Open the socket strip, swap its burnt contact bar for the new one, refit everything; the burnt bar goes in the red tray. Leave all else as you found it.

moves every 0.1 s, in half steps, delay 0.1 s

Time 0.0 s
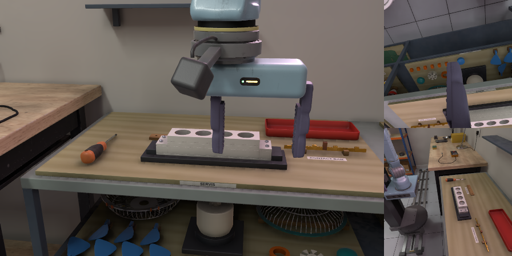C519 R514538340501600501401501515072e437458344

hold
B500496500
B500485500
B500471500
B500458500
B500449500
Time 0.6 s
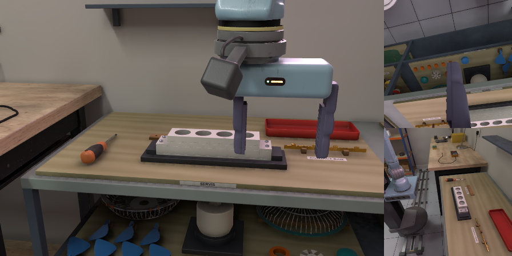C519 R524538339501600501401501515072e449458342

B500445500
B501443499
B501446499
B500453500
B500463500
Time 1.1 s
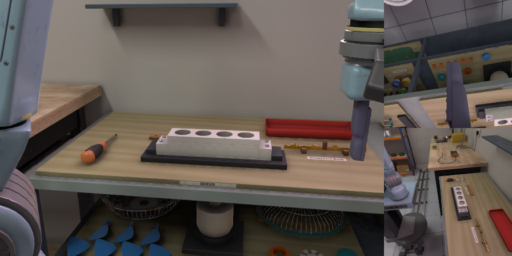C519 R554538334501600501401500515072e478458338

B500476500
B500490500
hold
hold
hold
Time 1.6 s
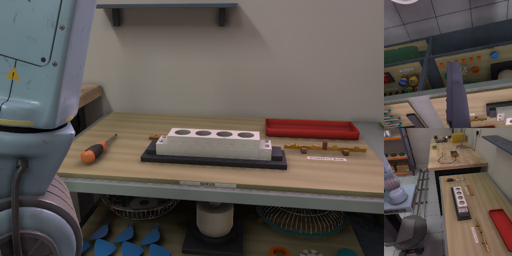C519 R560538333501600501401501515072e484458337

hold
hold
R501498526
R500494558
R494496592
R489500612
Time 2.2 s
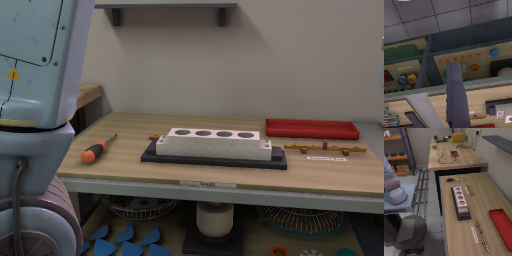C519 R560537339501600501401501515072e484458338

R483500623499500497500
R476500623500500496478
R464500623500500496500
R459500620499500497500
R452500616499500497500
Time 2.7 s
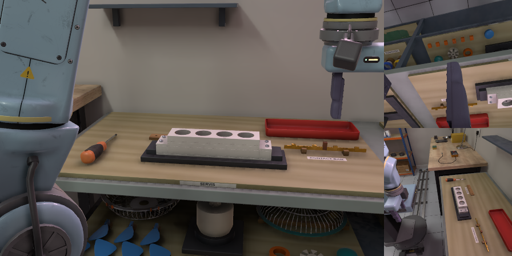C519 R553537375503600500401503515051e481459347

R443500615500500496500
R435500610500500496500
R431500605500500496500
R423502603499500497500
R417500597499500497500
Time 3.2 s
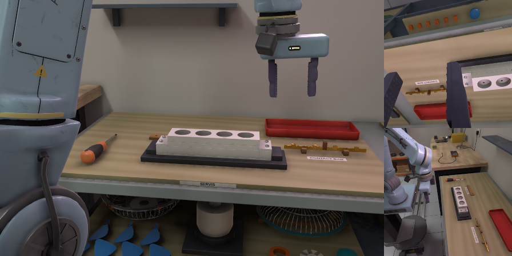C519 R536537405507600500401507515050e476459354

R412500594500500496500
R406502588500500496500
R404502580
R401504574499500497500
R395508568499500497500
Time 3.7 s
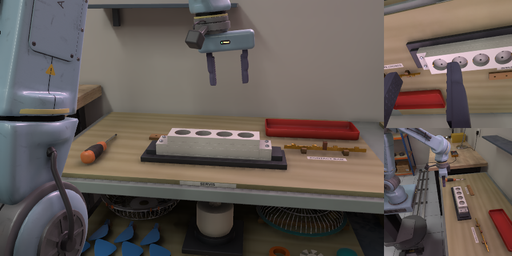C519 R511538429510599499402510515050e470461362

R388510564499500497500
R387516556500498496500
R387522549500498496500
R384526543499500497500
R386532535499500497500
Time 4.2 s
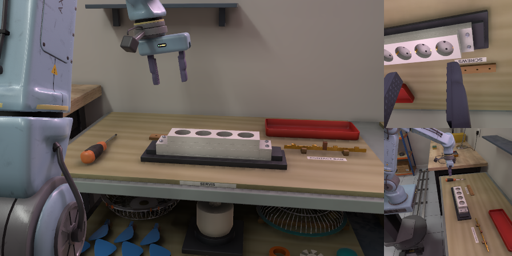C519 R483541444514599499402514514050e464463370

R385542529499500497500
R386552523499500497500
R393566516499500497500
R402578512
R421594507501500498500
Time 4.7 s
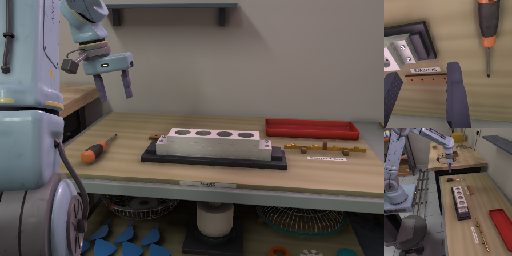C519 R449556452517599497403517515050e450470383

R442602503
R466592498
R487572499500500500500
R496540500
R497514501
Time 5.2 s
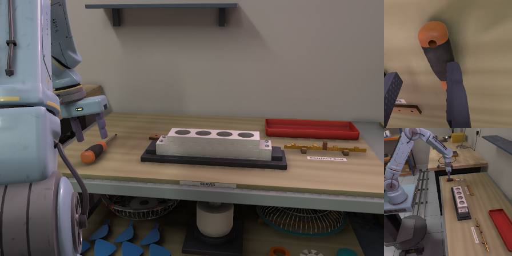C519 R438580452518598497403518515050e444478393

hold
hold
hold
R501512498
R500526496
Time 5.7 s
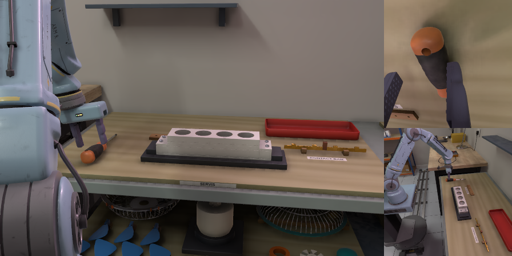C519 R438581452518598498403518515050e444479394

R502532497
R504528498
R507520500
R508510498
R505504499
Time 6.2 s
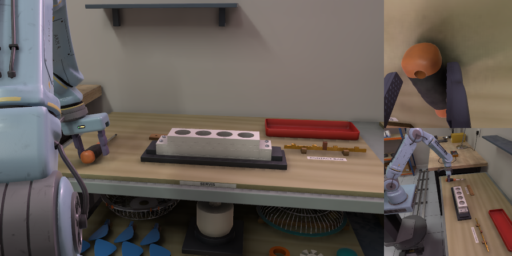C519 R439587452518598498403518515050e444481396

hold
R500500500500500500460
R500500500500500500460
R500500500500500500460
R500500500500500500463
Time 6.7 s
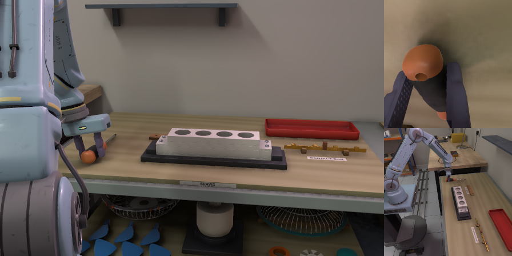C519 R439588452518598498403518515032e444481396

hold
hold
hold
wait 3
R497500501
hold
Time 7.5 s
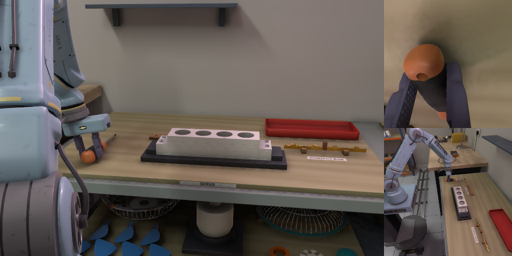C519 R439588452518598498403518515031e444481396

hold
hold
R503478507
R504456514499504502500
R502436520496528511500
R500428523493552519500
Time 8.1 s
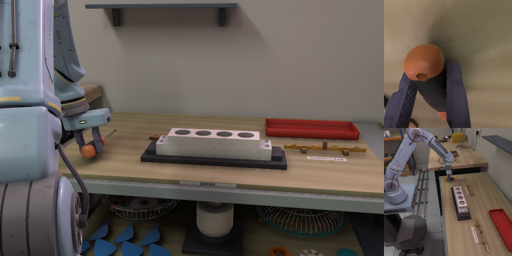C519 R439581454516599496403516518031e446479395

R500434523491566527500
R498444522492574530500
R498452522489576531500
R497454521489576531500
R498460522489576531500
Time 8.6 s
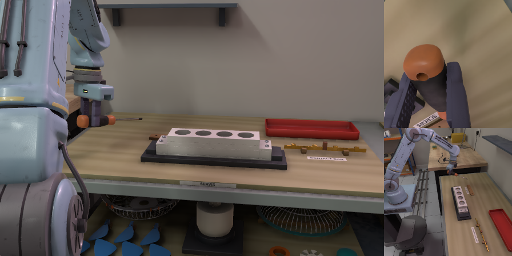C519 R439565460483598487433498574031e455478394

R498464522490574529500
R499466525492576530500
R499472525492572530500
R504476528492564525500
R507484527493550519500
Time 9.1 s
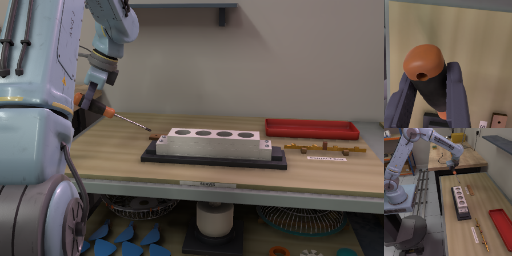C519 R439556466451587501498497600031e460476392

R517500515497526510500
R528516503498508503500
R533516496
R531506495
R529486494501500498500
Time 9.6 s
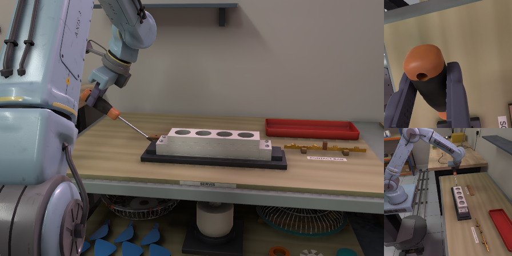C519 R444557469446584508515500599031e463477393

R531470495
R539458493499500495500
R555454493496500486500
R572454489496500475500
R582454488495500465500
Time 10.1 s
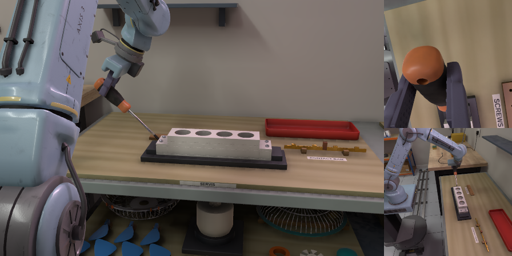C519 R455547467450586508515500599032e466474388

R584462487494500459500
R586470488493500454500
R579480489494500452500
R566488490493498456500
R552494494494500466500
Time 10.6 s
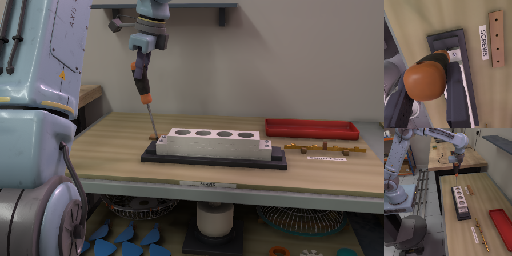C519 R477539464486599503515499599032e463472386

R538498495495500476500
R515500498499500486500
R500502500500500493500
R495506501
R497510501
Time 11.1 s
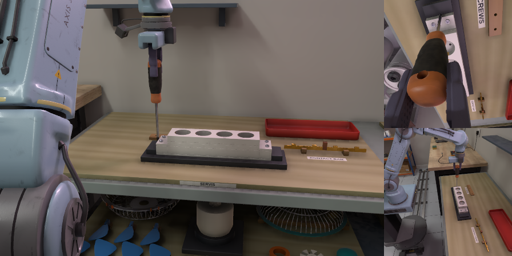C519 R483539463500600500515500599031e461472386

R498508499
hold
hold
R499494502
R500480500
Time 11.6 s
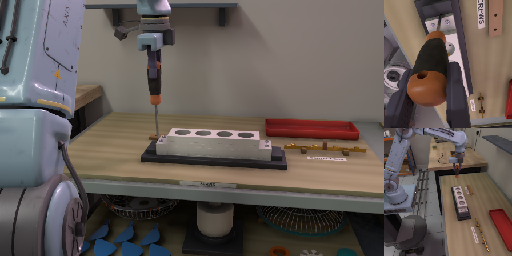C519 R483539463501600500515499599031e461472386

R500466500500504500500
R501460498502512501500
R505472496502544501500
R512486491500578500500
R515494486500596500500
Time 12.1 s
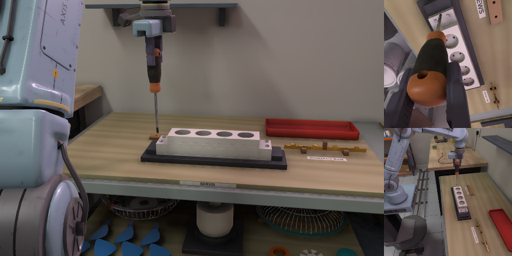C519 R484532462500600501538499593031e461471385

R515496483500606500500
R512496479502608501500
R510500480500606500500
R509500477500606500500
R506502478500606500500e484494488
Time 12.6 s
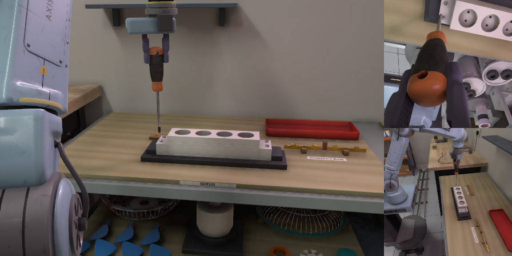C519 R488532456500600500600500508031e455470383

R502500480500598500500
R499502483500590500500
R496506486500568500500
R499508490500544500500
R500506496500522500500
